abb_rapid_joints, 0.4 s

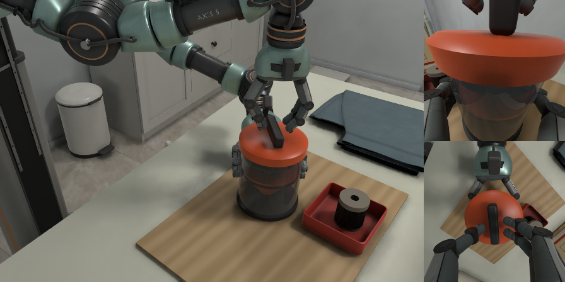R joints 56 -16 53 -10 -109 -12, 646 -86 1000, 0 0 -100, 93 38 0, 31, tips 0 -25 146, 12 23 146, -12 23 146. L joints 33 -11 41 72 -58 -9, 643 -81 886, 34 -90 -26, -93 -36 0, 111, tips 0 65 146, 12 -63 147, -12 -63 147. Torso joints 757. Base. Camera 724 -689 1372, -26 78 -57, 95 31 0
T_ROB_R: MoveAbsJ [56.1,-16.4,52.6,-9.6,-109.5,-11.8], vmax, fine, tool0;
T_ROB_R: g_MoveTo 30.7;
T_ROB_R: Set_thumb [0.0,-24.6,145.6];
T_ROB_R: Set_index [11.5,23.1,146.4];
T_ROB_R: Set_middle [-11.5,23.3,146.5];
T_ROB_L: MoveAbsJ [33.0,-10.7,41.4,72.4,-58.5,-9.2], vmax, fine, tool0;
T_ROB_L: g_MoveTo 110.7;
T_ROB_L: Set_thumb [0.0,64.6,146.1];
T_ROB_L: Set_index [11.5,-63.4,147.4];
T_ROB_L: Set_middle [-11.5,-63.0,147.4];
Set_torso [756.5];
Set_base [0.0,0.0,0.0];

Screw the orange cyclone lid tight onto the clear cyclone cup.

T_ROB_R: MoveAbsJ [54.9,-16.3,51.6,-9.7,-107.2,-11.6], vmax, fine, tool0;
T_ROB_R: g_MoveTo 31.0;
T_ROB_R: Set_thumb [0.0,-24.7,145.7];
T_ROB_R: Set_index [11.5,23.7,146.9];
T_ROB_R: Set_middle [-11.5,23.9,147.0];
T_ROB_L: MoveAbsJ [33.0,-10.7,41.2,72.4,-58.5,-9.2], vmax, fine, tool0;
T_ROB_L: g_MoveTo 95.6;
T_ROB_L: Set_thumb [0.0,31.0,147.3];
T_ROB_L: Set_index [11.5,-34.6,149.6];
T_ROB_L: Set_middle [-11.5,-31.5,149.2];
Set_base [0.3,0.2,0.0];
